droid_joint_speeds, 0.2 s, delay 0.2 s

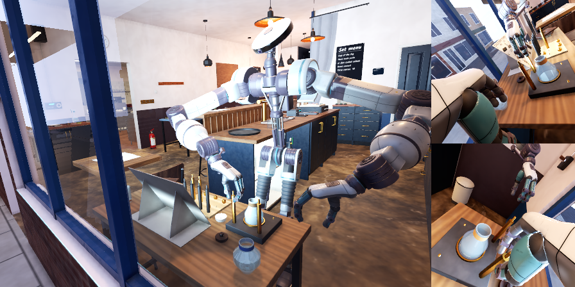R joints 78 32 -95 101 82 -40 -23, 567 83 880, 2 4 -100, 7 100 5, 21, tips 21 38 153, 33 79 154, 9 79 154. L joints 31 74 -43 94 128 -44 -78, 569 432 892, 13 -23 -96, -47 84 -26, 68, tips 21 -14 153, 34 -102 155, 9 -102 154. Torso joints 554. Base. Camera 1310 658 1338, -73 -65 -22, -65 76 -6

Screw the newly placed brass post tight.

[-0.03, -0.31, 0.13, -0.55, 0.76, -0.93, -1.70, 0.82, 0.000, 0.000, 0.000, 0.000, 0.000, 0.000, 0.000, 0.000, 0.000, -0.01, -0.02, -0.01, -0.02, 0.00, -0.01, -0.01, 0.43, 0.000, 0.000, 0.000, 0.000, 0.000, 0.000, 0.000, 0.000, 0.000, 0.005, 0.000, 0.000, 0.00]
